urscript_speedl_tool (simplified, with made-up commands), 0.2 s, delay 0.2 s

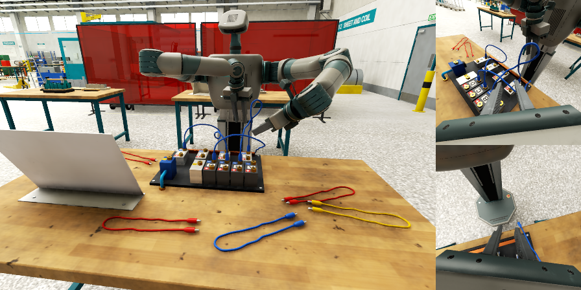R 114 291 1106, 16 95 27, 86 -1 -51, 34. L 155 251 818, -42 55 72, 74 -26 62, 34. Base. Camera 1327, 0 36 93, 100 0 0

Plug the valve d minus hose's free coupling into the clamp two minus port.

right: speedl(in_tool([-0.015, 0.102, 0.185, 0.30, 0.13, -0.77]), a=5)
right: rq_move(186)
left: speedl(in_tool([-0.001, 0.001, -0.001, 0.00, 0.00, 0.00]), a=5)
left: rq_move(187)
set_base([0.000, 0.000, 0.00])
